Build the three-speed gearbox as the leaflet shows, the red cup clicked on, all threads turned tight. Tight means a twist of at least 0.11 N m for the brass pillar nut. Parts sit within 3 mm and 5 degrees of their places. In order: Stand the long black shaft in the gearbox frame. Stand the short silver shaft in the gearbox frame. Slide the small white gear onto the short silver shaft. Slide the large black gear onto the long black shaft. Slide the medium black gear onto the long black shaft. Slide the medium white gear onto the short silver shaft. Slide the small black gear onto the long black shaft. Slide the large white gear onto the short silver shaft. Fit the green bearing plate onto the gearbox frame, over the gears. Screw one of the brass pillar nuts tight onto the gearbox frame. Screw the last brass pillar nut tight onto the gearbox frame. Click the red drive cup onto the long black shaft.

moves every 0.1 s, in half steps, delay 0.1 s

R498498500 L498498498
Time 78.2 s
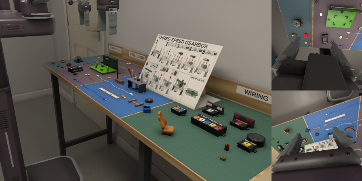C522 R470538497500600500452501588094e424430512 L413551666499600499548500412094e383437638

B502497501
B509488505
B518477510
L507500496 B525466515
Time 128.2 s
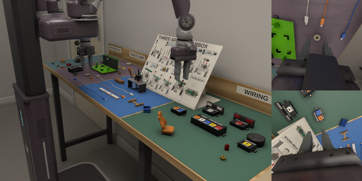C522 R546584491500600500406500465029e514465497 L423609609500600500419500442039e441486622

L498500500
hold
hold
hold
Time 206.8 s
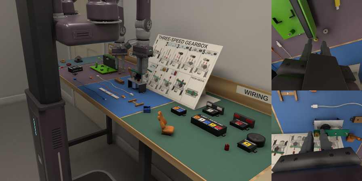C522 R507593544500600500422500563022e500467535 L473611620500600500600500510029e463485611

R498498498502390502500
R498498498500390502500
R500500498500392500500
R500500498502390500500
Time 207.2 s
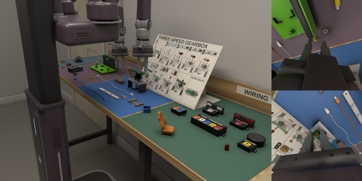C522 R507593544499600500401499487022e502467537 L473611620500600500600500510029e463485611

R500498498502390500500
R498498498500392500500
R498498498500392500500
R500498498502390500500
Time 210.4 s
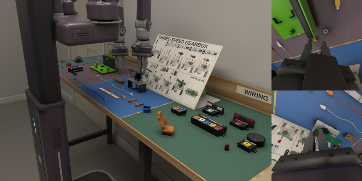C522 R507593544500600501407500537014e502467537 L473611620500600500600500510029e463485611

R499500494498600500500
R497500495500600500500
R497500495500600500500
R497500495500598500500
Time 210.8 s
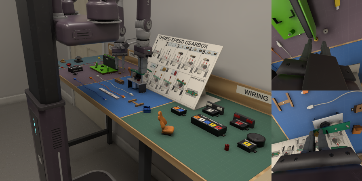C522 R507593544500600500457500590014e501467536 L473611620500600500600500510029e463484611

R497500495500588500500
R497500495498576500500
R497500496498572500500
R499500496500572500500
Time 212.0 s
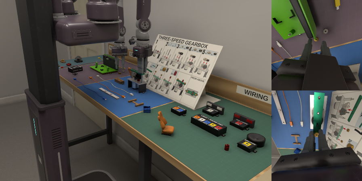C522 R507593544500600500566500576014e501467536 L473611620500600500600500510029e463485611

R499500496500542500500
R497500496500552500500
R497500496500550500500
R497498496498532500500
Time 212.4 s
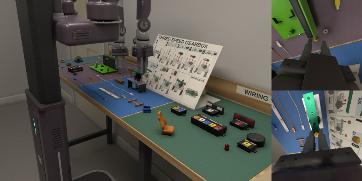C522 R507593544500600501585500553015e501467535 L473611620500600500600500510029e463485611

hold
R497498496500502500500
hold
hold
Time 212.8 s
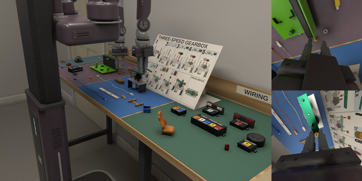C522 R507593544500600500590500545015e501467536 L473611620500600500600500510029e463484611

R499500496500508500500
R499500496500516500500
R497500496500520500500
R500498498500496500500
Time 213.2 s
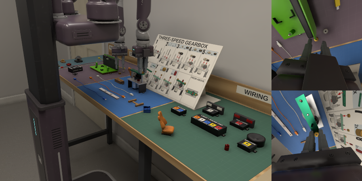C522 R507593544500600500593500538015e501467536 L473611620500600500600500510029e463484611

hold
hold
hold
hold
R498498498500508500500
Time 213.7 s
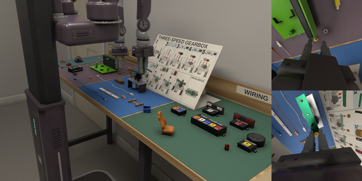C522 R507593544500600500591500541015e502467536 L473611620500600500600500510029e463485611

R498498498500520500500
R500498498500528500500
R500498498500526500500
R500500498500516500500
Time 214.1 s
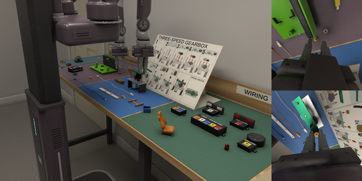C522 R507593544499600500596501527014e502467536 L473611620500600500600500510029e463485611

hold
hold
L498516498
L497534496
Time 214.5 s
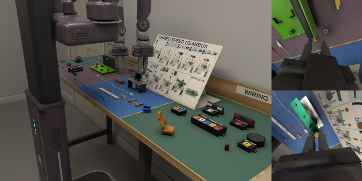C522 R507593544499600500597501523014e502467536 L473611620500600500600500510029e463485611

L497540496
L499534496e495538497
L500520498
hold
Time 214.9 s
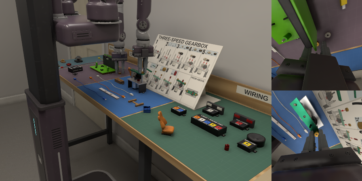C522 R507593544499600500597501523014e502467536 L472620620500600500600500510029e464492612

hold
R500500498502500500510 L498498498500500500471
R500500498502500500509
hold
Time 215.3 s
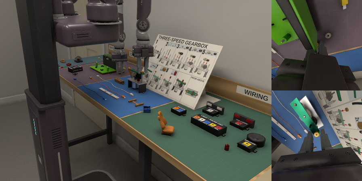C522 R507593544499600501597501523024e502467536 L472620620500600500600500510015e463493611

L500498498
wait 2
R498498498500458500500 L500470498
R498498498500414500500 L500438498
R499498496500396500500 L499412496500502500500
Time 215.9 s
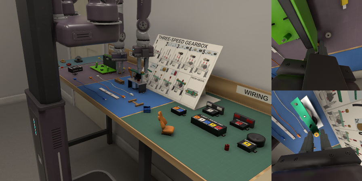C522 R507593544499600501594500534023e501467536 L472618620500600500600500510015e463491611

R499498496500396500500 L499400494500508500500
R500498498500396500500 L501402485500520500500
R498500498500396500500 L507416474498532502500
R498500498500398500500 L515436454498538502500
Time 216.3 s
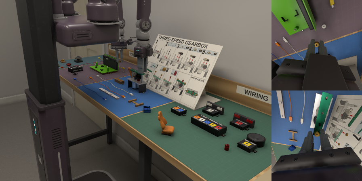C522 R507593543500600500543500590023e502467536 L473598619501600501600499502015e460473607

R500498498500398502500 L521454436498538500500
R500498498500396502500 L525474423500538500500
R500494498500402500500 L526488417500540500500
R500474498500438500500 L525496415498540500500
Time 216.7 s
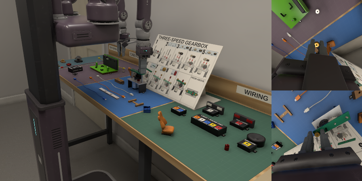C522 R507593543500600499468501595023e502467537 L477588607500600501597500475015e461463596

R501454494500474500500 L527498415498540500500
R509454476500488500500 L527500415498540500500
R521466453500488500500 L525498415500538500500
R534482428500484500500 L527498413500538500500
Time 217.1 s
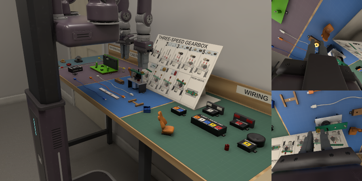C522 R508586542500600500440500580023e503459536 L483588590500600500586500449015e467462584

R542494409500482500500 L527498415498538498500
R545500401500480500500 L527500415498540498500
R545500401500478500500 L526500417498538500500
R545500401498478498500e560502416 L522502428500526500500
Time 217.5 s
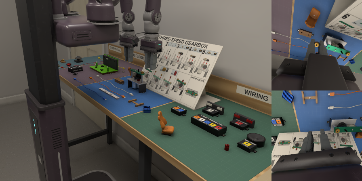C522 R517583524500600500429500571023e514457522 L489588573500600500568500427015e470463571

R545500401498478498500e553502411 L516506441500514500500
R545500403498478498500e544502405 L507506466
R545500405500478498500e533502405 L500502488
R545500405500478498500e528502408 L498498500498500498500e500498500
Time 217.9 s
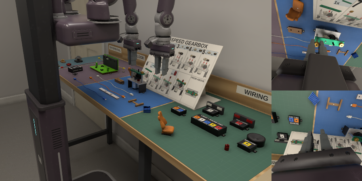C522 R528584503500600500418500557023e525457503 L493589561500600501558501419015e473464562

R545500405498478498500e520504410 Le493502504
R546500407498480500500e515504417 Le490502502
R547500404500480500500
R544500405500478498500
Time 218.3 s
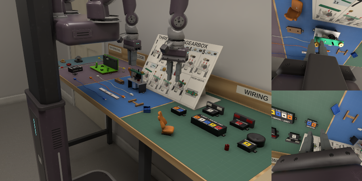C522 R538583482500600500409500542023e529457483 L493589561500600500558500418015e472465562

R545500401500478498500
R549498400500478498500 L498498500
R549498400498478498500
R547498402498478498500
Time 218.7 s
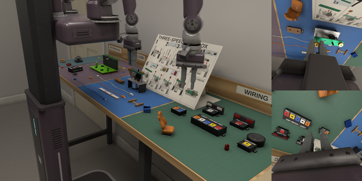C522 R549584461500600501403500526023e530459467 L493589561500600500558500418015e472465562

R547498404498478500500
R547500402500478500500
R549500400500478498500
R549500400500478498500
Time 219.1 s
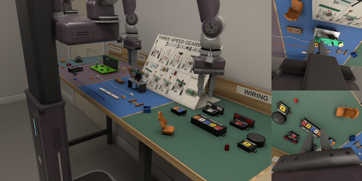C522 R559584441500600501400500508023e530465456 L493589561500600500558500418015e472465562

R547504404498478498500
R542520416498480498500
R535542431500482498500
R522570459500480498500
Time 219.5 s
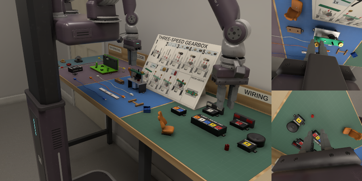C522 R569586421499600500400500491023e531476446 L493589561500600500558500418015e472465562

R510590480500480498500
R503584493497488496500
R498566500497494496500
R498536502
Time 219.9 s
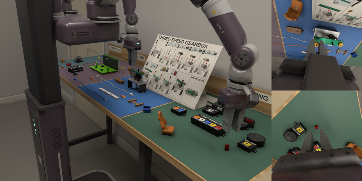C522 R572602414499600500402500478023e533495443 L493589561500600500558500418015e472465562

hold
hold
hold
hold
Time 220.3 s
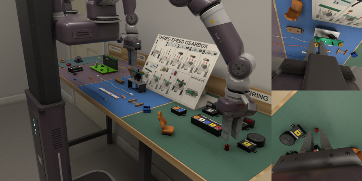C522 R572607414500600500403500477023e533500443 L493589561500600500558500418015e472465562

hold
R496496503
L496500503
hold
hold
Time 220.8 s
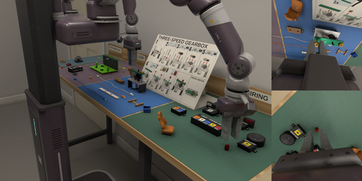C522 R572607415501600500403500477023e533499443 L493589561500600500558500419015e472465562

hold
L498500500
L498504500
L496508501
L496512501
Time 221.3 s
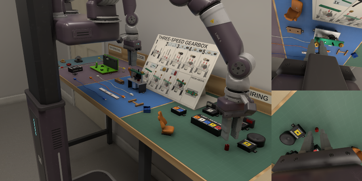C522 R572607415501600500403500477023e533499443 L493590561500600500558500418015e472465562

L496510501
L498508500
L498506500
L496506501
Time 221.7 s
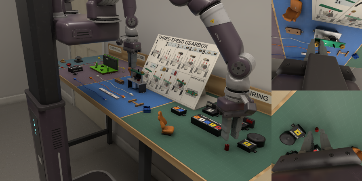C522 R572607415501600500403500477023e533499443 L493592561500600500558500419015e473467562

L496506501
L498506500
L498506500
hold
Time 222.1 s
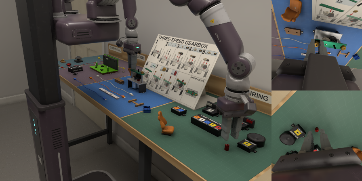C522 R572607415501600500403500477023e533499443 L492594561500600500558500418015e474469562

hold
L498502500500546500500
L498502500502592500500
L498502500502610500500
L498502500500612500500
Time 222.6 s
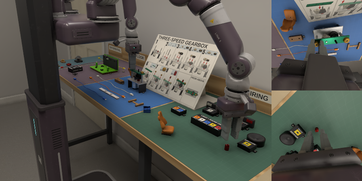C522 R572607415501600500403500477023e533499443 L493594561500600500519500402015e474469562

L498502500500614500500
L498502500502612500500
L498502500502614500500
L498502500502612500500
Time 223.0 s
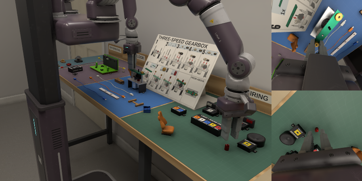C522 R572607415501600500403500477023e533499443 L492594561500600500441500419015e474469562

L498500500502608500500
L498500500502606500500
L498500500500604498500
L498500500500602498500
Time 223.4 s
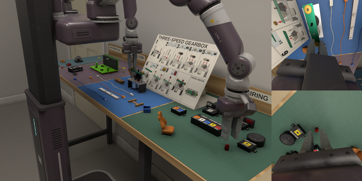C522 R572607415501600500403500477023e533499443 L492594561500600500401500486015e475469562

L498500500502602500500
L498500500502600500500
L498500500500600500500
L498498500500602500500
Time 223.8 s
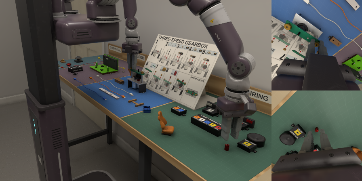C522 R572607415501600500403500477023e533499443 L492594561500600500418500557015e475469562

L498498500502600498500
L498498500502594498500
L498498500500560500500
L498498500500522500500
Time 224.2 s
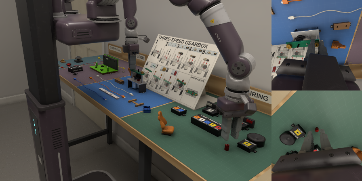C522 R572607415501600500403500477023e533499443 L492594561500600500474500597015e475468562

hold
hold
L498498500500500500510
L498498500500500500508
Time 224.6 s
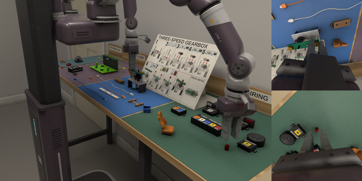C522 R572607415501600500403500477023e533499443 L492594561500600500478500598015e475468562

hold
hold
L496498503500492500500
L496498503500454500500
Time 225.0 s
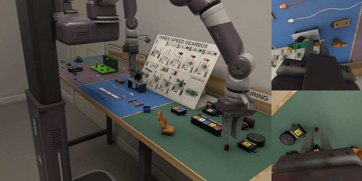C522 R572607415501600500403500477023e533499443 L493594561500600500477500597023e475468562

L498498500498414500500
L498500500498392498500
L498500500500390498500e496500499
L496498501500390500500
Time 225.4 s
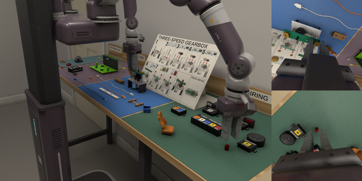C522 R572607415501600500403500477023e533499443 L493594561500600500424500565023e475468562

L496498501498390500500
L498498500498390500500
L498498500498390500500
L498498500498390500500
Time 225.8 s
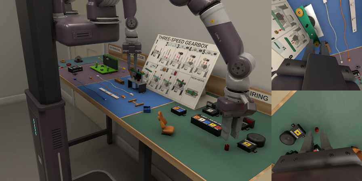C522 R572607415501600500403500477023e533499443 L493594561500600500401500489023e475469562

L498500500500390500500
L496500501500390500500
L496498501498388500500
L498498500498388500500
